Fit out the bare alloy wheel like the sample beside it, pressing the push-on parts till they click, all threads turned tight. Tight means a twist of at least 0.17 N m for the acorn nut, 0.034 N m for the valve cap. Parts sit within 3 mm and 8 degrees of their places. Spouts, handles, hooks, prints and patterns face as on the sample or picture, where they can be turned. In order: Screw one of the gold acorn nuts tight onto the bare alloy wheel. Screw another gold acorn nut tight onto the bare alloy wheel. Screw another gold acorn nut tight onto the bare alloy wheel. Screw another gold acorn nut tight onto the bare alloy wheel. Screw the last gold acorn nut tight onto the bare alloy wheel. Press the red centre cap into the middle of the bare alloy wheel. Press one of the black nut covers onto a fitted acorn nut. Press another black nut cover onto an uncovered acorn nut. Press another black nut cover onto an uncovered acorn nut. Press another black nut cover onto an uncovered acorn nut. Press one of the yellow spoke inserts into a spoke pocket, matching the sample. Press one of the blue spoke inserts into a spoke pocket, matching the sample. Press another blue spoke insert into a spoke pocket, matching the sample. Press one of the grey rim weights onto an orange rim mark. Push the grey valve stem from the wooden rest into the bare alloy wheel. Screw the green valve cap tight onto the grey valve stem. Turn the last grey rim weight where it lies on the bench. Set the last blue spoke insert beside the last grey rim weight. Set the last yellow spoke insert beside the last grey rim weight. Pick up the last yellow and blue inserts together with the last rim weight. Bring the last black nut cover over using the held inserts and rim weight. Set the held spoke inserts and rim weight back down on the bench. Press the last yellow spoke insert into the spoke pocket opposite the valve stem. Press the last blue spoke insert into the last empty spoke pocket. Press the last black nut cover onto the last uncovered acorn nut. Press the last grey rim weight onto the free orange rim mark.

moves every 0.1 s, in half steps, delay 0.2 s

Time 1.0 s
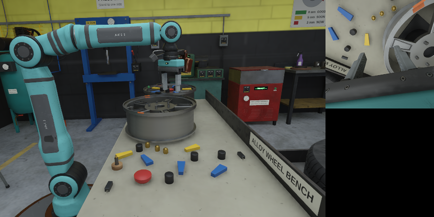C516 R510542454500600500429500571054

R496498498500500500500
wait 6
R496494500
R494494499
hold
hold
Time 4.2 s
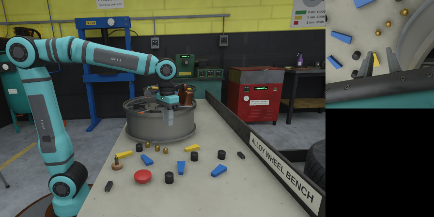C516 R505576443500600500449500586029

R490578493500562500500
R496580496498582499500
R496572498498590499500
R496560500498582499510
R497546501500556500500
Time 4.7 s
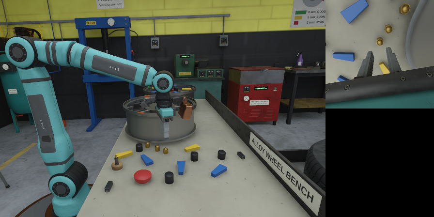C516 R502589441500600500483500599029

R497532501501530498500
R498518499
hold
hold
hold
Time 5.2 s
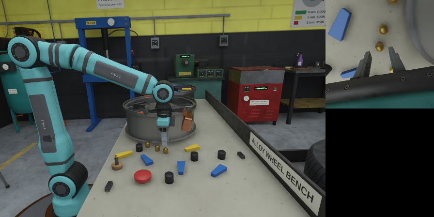C516 R501598441500600500515500599039

R498512499
R497528501
R497542501
R497544501
R498534499
R498524499
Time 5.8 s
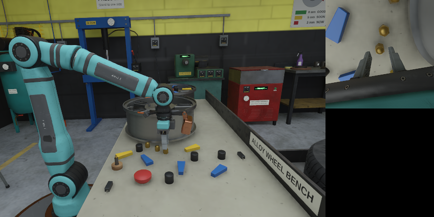C516 R501602441500600500515500599039

hold
R498504499
hold
R498498499500500500461
hold
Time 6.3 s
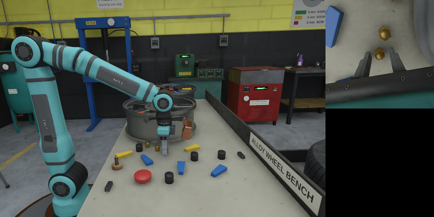C516 R502607441500600500515500599039

hold
hold
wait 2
R498478499500494500500
R499456497500484500500
R503422499499462502500
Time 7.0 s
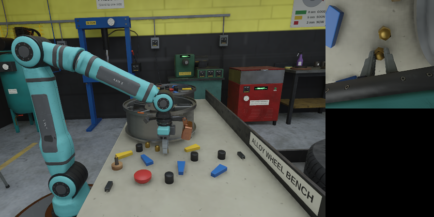C516 R502607441500600500515500599020

R504398500499442502500
R508378506499424502500
R507370512502414501500
R505368525502406501500
R506372538502400501500
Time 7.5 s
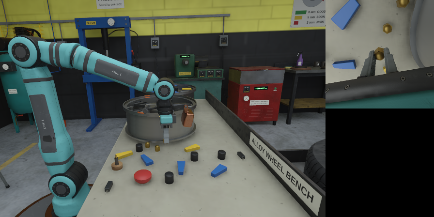C516 R503592441500600499486501599020

R505386554500392500500
R506402565500388500500
R504426578500384500500
R503444584502384501500
R501464588502382501500
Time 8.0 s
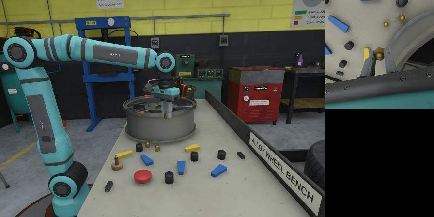C516 R504569448500600499429500570020

R500476589502382501500
R502486590502382501500
R504492591502384501500
R504498591502384501500
R502502590502384501500
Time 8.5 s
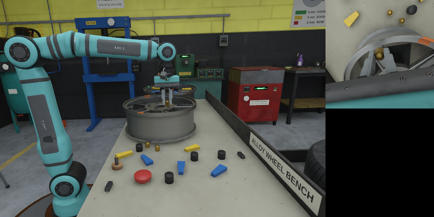C516 R505559467500600499401500484020

R502506590502382501500
R501508588502382501500
R502512586502384501500
R502514581502390501500
R501514570500402500500
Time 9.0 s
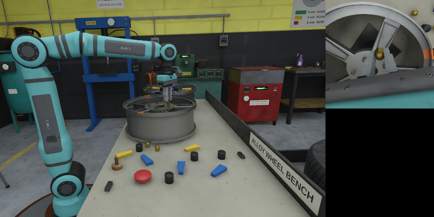C516 R506560485500600500440500420020

R501516556500418500500
R499520538501442498500
R498522521503464499500
R497516510
hold
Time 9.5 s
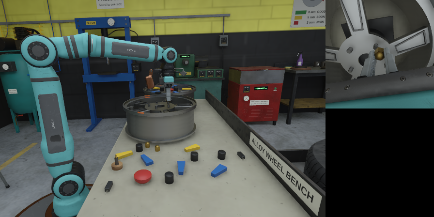C516 R507564501499600499513499401020

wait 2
R498498499
R497502501
R499504502
R497508501
R497508501
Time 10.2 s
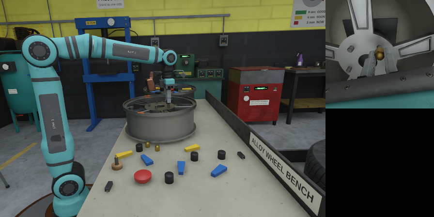C516 R507566502500600500520500402020

R498510499
R498510499
R498512499
R498512499
R498512499
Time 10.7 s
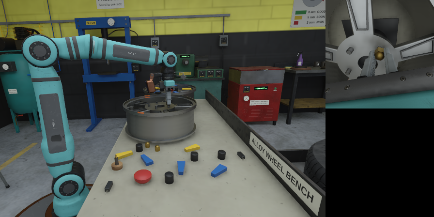C516 R507568502500600500520500402020

R498510499
hold
R496504498
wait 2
R498502499500514500500
R498500499500534500500
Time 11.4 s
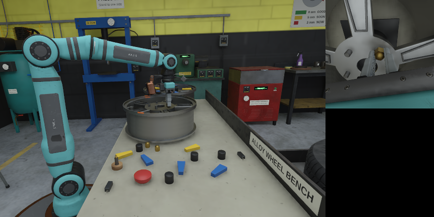C516 R507571502500600500520500402020

R498500499500570500500
R498500499500604500500
R498500499500626500500
R498500499500636500500
R498500499500638500500
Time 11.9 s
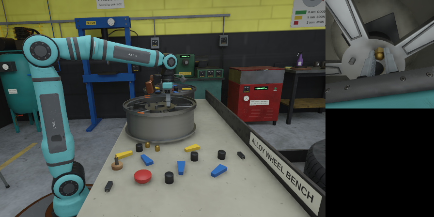C516 R507571502500600500488500401020

R498500499500640500500
R498500499500640500500
R498500499500638500500
R498500499500638500500
R498500499500638500500
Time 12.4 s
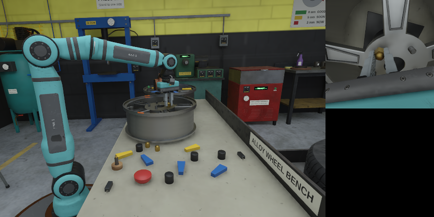C516 R507571502500600500406500465020

R498500499500638500500
R498500499500638500500
R498500499500640500500
R498500499500640500500
R498500499500640500500
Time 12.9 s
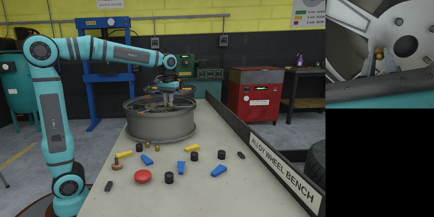C516 R507571502500600500419500559020

R498500499500638500500
R498500499500638500500
R498500499500638500500
R498500499500638500500
R498500499500638500500
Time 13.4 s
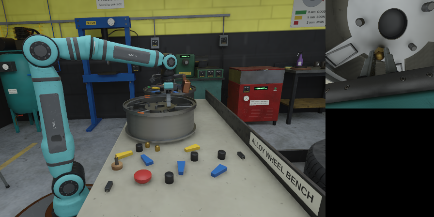C516 R507571502500600500507500600020

R498500499500638500500
R498500499500640500500
R498500499500640500500
R498500499500640500500
R498500499500638500500
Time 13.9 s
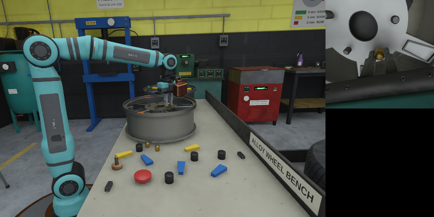C516 R507571502500600500582500557020

R498500499500638500500
R498500499500638500500
R498500499500634500500
R498500499500606500500
R498500499500572500511
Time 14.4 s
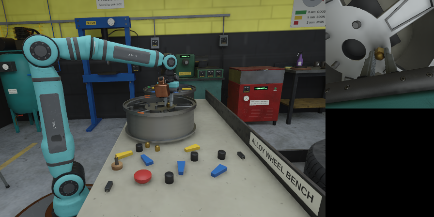C516 R507571502500600500588500453020

R498500499500538500500
hold
hold
hold
hold
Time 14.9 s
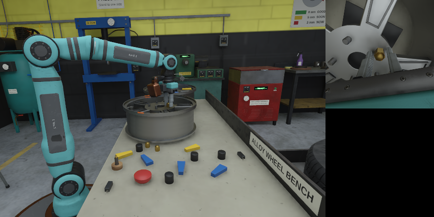C516 R507572502500600500561500421031

R498498499500456500500
R498498499500412500500
R498498499500376500500
R498496499500366500500
R498496499500364500500
R497496501500364500500
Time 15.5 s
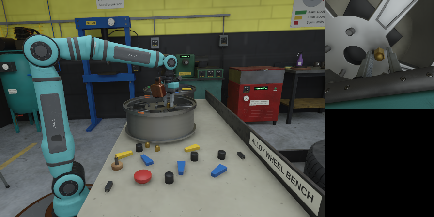C516 R508572502500600500586500449031

R496498500501364498500
R496498500501364498500
R496498498501364498500
R498498499500364500500
R498498499500364500500
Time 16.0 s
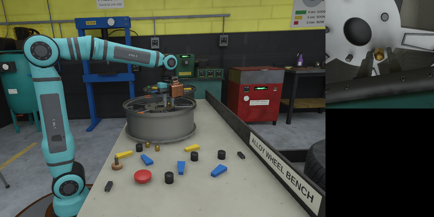C516 R507572502500600500590500544031

R498498499500364500500
R498496499500364500500
R496496498500364500500
R498496499500364500500
R496498498502366501500
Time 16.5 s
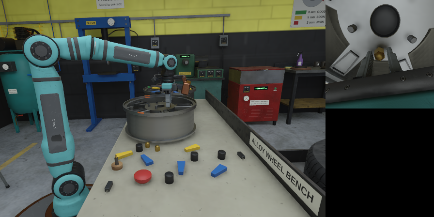C516 R508572502500600500523500597031

R498498499502366501500
R498498499502366501500
R498498499501364498500
R498498499501364498500
R496498498500364500500
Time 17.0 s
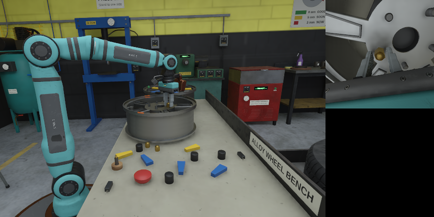C516 R507572502500600500432500573031

R496496500500364500500
R497496501499364502500
R498496499500364500500
R498498499500364500500
R498498499500370500500
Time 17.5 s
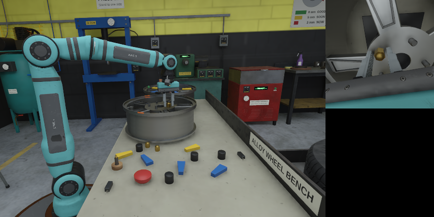C516 R507572502500600500401500483031

R498498499500396500500
R498498499499430502500
R498498499500464500500
hold
hold
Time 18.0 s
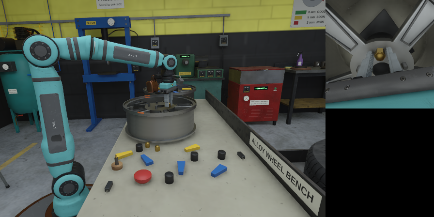C516 R508572502500600500452500412031

R496496498500500500469
hold
hold
hold
hold
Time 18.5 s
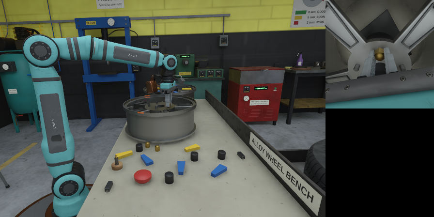C516 R508572502500600500462500408020

hold
R497498501500544500500
R497498501500588500500
R497498501500624500500
R498498499500634500500
R498498499500636500500
R498498499500636500500
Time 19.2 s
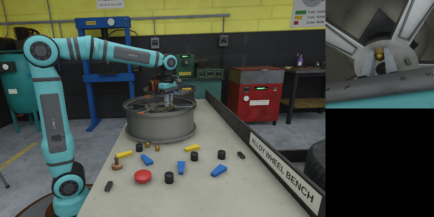C516 R507572502500600500430500429020

R497498501500636500500
R497498501500636500500
R497498501500636500500
R498498499500636500500
R500498500500634500500
